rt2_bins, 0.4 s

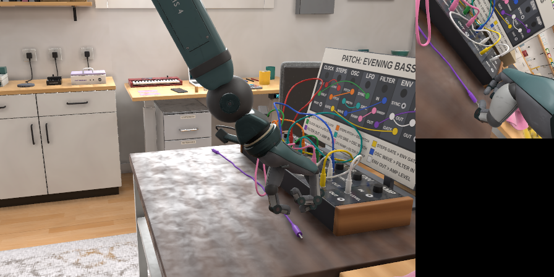R 517 -413 859, -10 -20 -97, 90 -43 -1, 8, tips 18 30 106, 18 62 107, 6 44 75. Camera -10 -821 1188, 61 75 -28, 77 -63 -1

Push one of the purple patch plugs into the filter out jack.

0 130 125 128 126 129 129 234 128 128 128 128 128 128 128 128 128
